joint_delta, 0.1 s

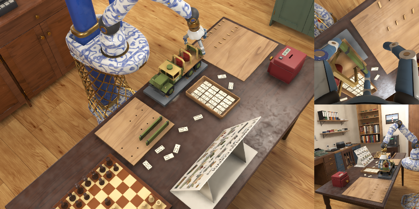R joints -9 33 35 114 -11 28 20, 398 325 138, 1 29 -96, 90 42 14, 113, tips 0 -72 146, 45 26 148, -58 37 146. Torso joints 530. Base. Camera 1156 -804 1398, -42 42 -80, 76 65 -6

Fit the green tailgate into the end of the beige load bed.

R497504496501498495501489t501505501i506503500m503493501 B500500500
